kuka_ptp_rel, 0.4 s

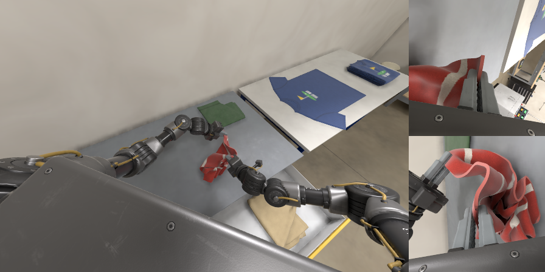R joints 52 22 -113 103 23 -48 132, 478 26 963, 62 55 -56, -17 -61 -78, 7. L joints 30 16 -29 71 -45 -24 116, 632 87 942, 47 -61 -63, 39 -50 77, 3. Torso joints 940. Base. Head 20 54. Camera 119 25 1626, 55 20 -81, 34 -94 0

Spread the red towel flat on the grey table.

R: PTP_REL {A1 5.59, A2 -0.22, A3 -1.54, A4 1.40, A5 -9.55, A6 -4.05, A7 -3.40}
R: GRIP(7.8)
L: PTP_REL {A1 -3.06, A2 -0.21, A3 0.91, A4 6.80, A5 3.82, A6 -7.13, A7 3.79}
L: GRIP(1.1)
